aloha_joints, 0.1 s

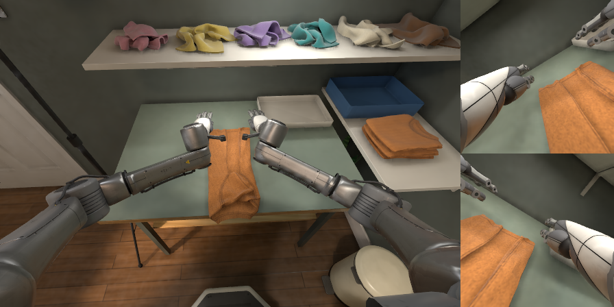R joints 36 30 -50 90 2 -57 68, 746 -139 835, 27 10 -96, 96 -4 27, 40, tips 30 104 101, 29 155 105, 5 166 110, -19 156 105. L joints 45 26 -63 85 2 -61 81, 745 46 834, 27 -10 -96, -96 -2 -26, 40, tips 30 -104 101, 29 -155 105, 5 -166 110, -19 -156 105. Torso joints 748. Base. Camera 134 -5 1443, 64 -4 -76, -6 -100 0
[0.787, 0.447, -1.098, 1.488, 0.028, -1.059, 1.407, 0.38, 0.030, -0.104, 0.101, 0.029, -0.155, 0.105, 0.005, -0.166, 0.110, -0.019, -0.156, 0.105, 0.626, 0.525, -0.868, 1.564, 0.037, -0.998, 1.189, 0.39, 0.030, 0.104, 0.101, 0.029, 0.155, 0.105, 0.005, 0.166, 0.110, -0.019, 0.156, 0.105, 0.748, 0.000, 0.000, 0.000]

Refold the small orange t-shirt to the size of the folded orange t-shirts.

[0.816, 0.444, -1.094, 1.472, 0.089, -1.062, 1.374, 0.39, 0.030, -0.104, 0.102, 0.029, -0.155, 0.104, 0.005, -0.166, 0.110, -0.019, -0.156, 0.105, 0.659, 0.519, -0.868, 1.547, 0.092, -1.018, 1.168, 0.39, 0.030, 0.104, 0.102, 0.029, 0.155, 0.105, 0.005, 0.165, 0.110, -0.019, 0.157, 0.105, 0.748, 0.000, 0.000, 0.000]
